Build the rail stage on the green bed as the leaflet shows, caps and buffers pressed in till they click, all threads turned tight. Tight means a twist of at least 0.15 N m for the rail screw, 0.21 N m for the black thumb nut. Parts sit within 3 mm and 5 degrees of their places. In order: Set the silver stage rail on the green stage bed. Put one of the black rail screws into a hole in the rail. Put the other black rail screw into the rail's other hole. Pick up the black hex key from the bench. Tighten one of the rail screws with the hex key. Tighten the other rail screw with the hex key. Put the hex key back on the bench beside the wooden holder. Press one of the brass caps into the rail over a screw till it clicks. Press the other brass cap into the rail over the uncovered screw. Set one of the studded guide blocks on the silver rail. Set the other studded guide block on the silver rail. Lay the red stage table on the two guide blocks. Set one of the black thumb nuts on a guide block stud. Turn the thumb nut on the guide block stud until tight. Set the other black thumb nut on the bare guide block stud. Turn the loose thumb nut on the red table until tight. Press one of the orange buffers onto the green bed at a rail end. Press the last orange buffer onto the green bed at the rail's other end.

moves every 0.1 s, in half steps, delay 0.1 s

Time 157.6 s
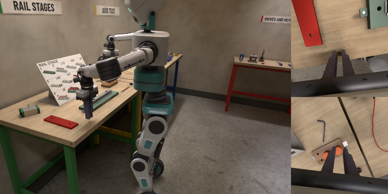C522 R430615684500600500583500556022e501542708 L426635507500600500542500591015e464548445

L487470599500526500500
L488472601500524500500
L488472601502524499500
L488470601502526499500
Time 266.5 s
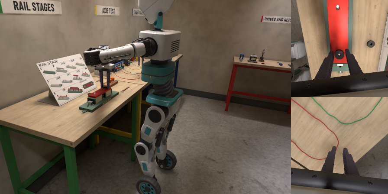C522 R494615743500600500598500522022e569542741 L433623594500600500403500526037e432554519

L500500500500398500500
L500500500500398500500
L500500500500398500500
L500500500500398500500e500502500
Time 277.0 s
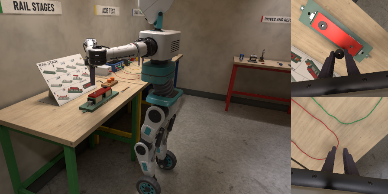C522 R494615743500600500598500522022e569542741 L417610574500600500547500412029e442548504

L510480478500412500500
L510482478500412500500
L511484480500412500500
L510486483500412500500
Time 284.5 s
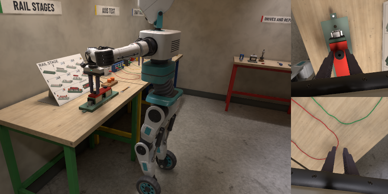C522 R494615743500600500598500522022e569542741 L421622564500600500405500532037e452547495

L500500500499396498500
L500500500499398498500e494496502
L500500500500398500500
L500500500500398500500
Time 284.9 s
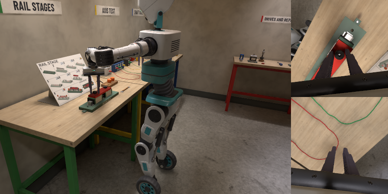C522 R494615743500600500598500522022e569542741 L421622564500600500407500464037e452547495

L500500500500398500500
L501500502500398500500
L501500502500398500500
L500500500500396500500
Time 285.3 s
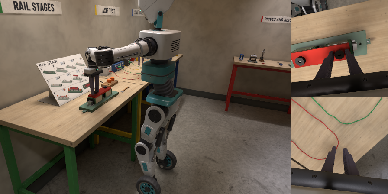C522 R494615743500600500598500522022e569542741 L421622564500600500468500405037e452547495

L500500500500396500500
L500500500500398500500
L500500500500398500500
L500500500500398500500
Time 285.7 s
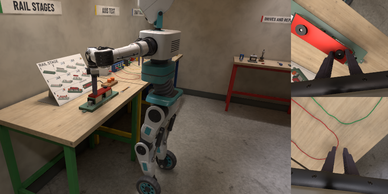C522 R494615743500600500598500522022e569542741 L421622564500600500545500411037e452548496

L500500500500404500500
L500500500500440500500
Le501490497
hold
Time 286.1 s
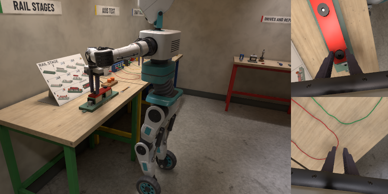C522 R494615743500600500598500522022e569542741 L421622564500600500585500448037e451548496

L500500500500500500463
hold
hold
hold
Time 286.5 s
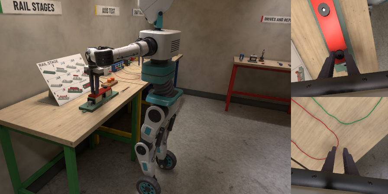C522 R494615743500600500598500522022e569542741 L421622564500600500586500448027e451548496

L500500500502508499500
L500500500502544499500
L500500500500582500500
L500500500500598500500
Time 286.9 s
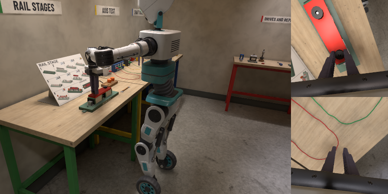C522 R494615743500600500598500522022e569542741 L421622564500600500571500430027e452548496

L500500500500602500500
L500500500500604500500
L500500500500604500500
L500500500500602500500
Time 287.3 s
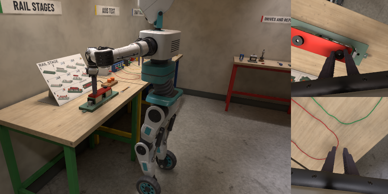C522 R494615743500600500598500522022e569542741 L421622564500600500501500400027e452548496

L500500500500602500500
L500500500500602500500e497494499
L500500500500602500500
L500500500500604500500
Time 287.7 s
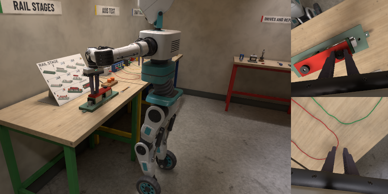C522 R494615743500600500598500522022e569542741 L421622564500600500431500428027e452547496

L500500500500604500500
L500500500500602500500
L500500500500602500500
L500500500500604500500
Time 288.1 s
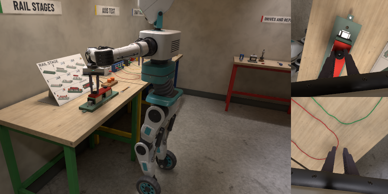C522 R494615743500600500598500522022e569542741 L421622564500600500400500498027e452547495

L500500500500604500500
L500500500500602500500
L500500500500602500500
L500500500500602500500
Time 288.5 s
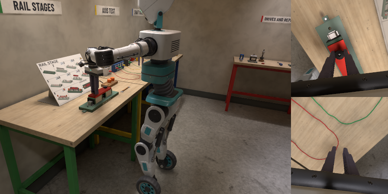C522 R494615743500600500598500522022e569542741 L421622564500600500428500570027e452548495

L500500500500602500500
L500500500500604500500e496494502
L500500500500604500500
L500500500500602500500
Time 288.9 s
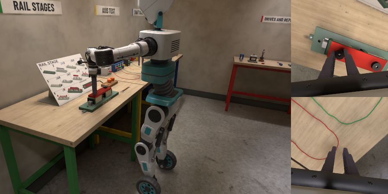C522 R494615743500600500598500522022e569542741 L421622564500600500499500600027e452547495

L500500500500602500500
L500500500500604500500
L500500500500596500500
L500500500500558500500
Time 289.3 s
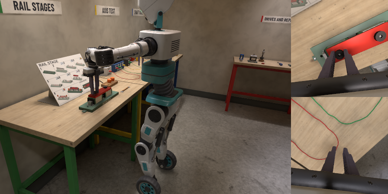C522 R494615743500600500598500522022e569542741 L421622564500600500569500572027e452547495

L500500500500520500500
hold
hold
L500500500500500500510
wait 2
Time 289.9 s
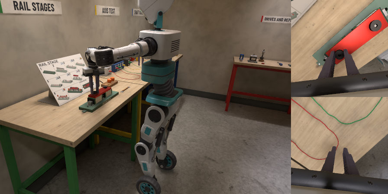C522 R494615743500600500598500522022e569542741 L421622564500600500581500559027e452547496

hold
hold
hold
L500500500500492500500
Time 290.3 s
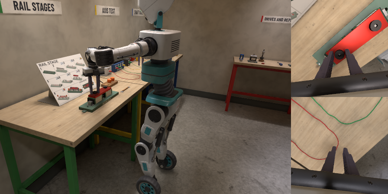C522 R494615743500600500598500522022e569542741 L421622564500600500581500559037e452547496

L500500500500456500500
L500500500500418500500
L500500500500402500500
L500500500500398500500
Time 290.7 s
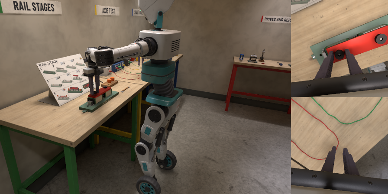C522 R494615743500600500598500522022e569542741 L421622564500600500557500582037e452547496

L500500500500396500500
L500500500500398500500
L502500499500398500500
L500500500500396500500e496494502
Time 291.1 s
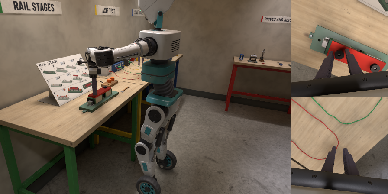C522 R494615743500600500598500522022e569542741 L421622564500600500473500596037e452548495

L500500500500398500500
L500500500500398500500
L502500499499398498500
L500500500500398500500
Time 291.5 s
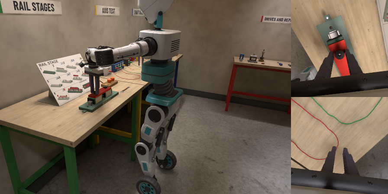C522 R494615743500600500598500522022e569542741 L421622564500600500418500558037e452547495

L500500500500396500500
L500500500500396500500
L498500501500398500500
L500500500500398500500
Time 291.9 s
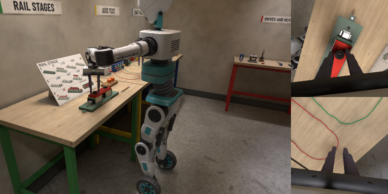C522 R494615743500600500598500522022e569542741 L421622564500600500402500482037e452547495

L500500500500398500500
L500500500500398500500
L500500500500396500500
L500500500500396500500
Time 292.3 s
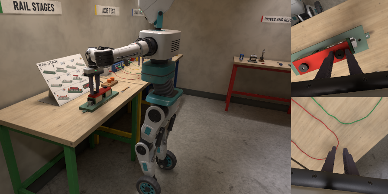C522 R494615743500600500598500522022e569542741 L421622564500600500451500413037e452548496

L500500500502398499500e497494499
L500500500502398499500
L500498500500398500500
L502500499500398500500
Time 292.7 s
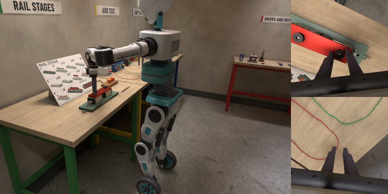C522 R494615743500600500598500522022e569542741 L421622564500600500527500404037e452547495

L500500500500398500500
L500500500500396500500
L500500500500396500500
L500500500500406500500
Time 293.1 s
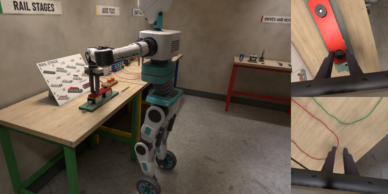C522 R494615743500600500598500522022e569542741 L421622564500600500587500451037e452548496

L500500500500442500500
L500500500500480500500
hold
L500500500500500500463
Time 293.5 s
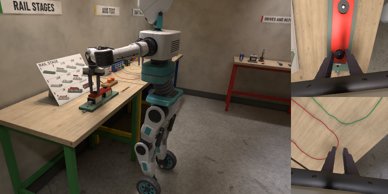C522 R494615743500600500598500522022e569542741 L421622564500600500599500485037e452548496

hold
hold
hold
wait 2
L500500500500508500500
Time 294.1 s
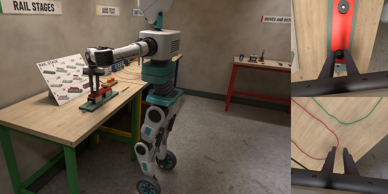C522 R494615743500600500598500522022e569542741 L421622564500600500599500485027e452548496

L500502500500544500500
L500502500500582500500
L500502500500600500500
L500502500500602500500
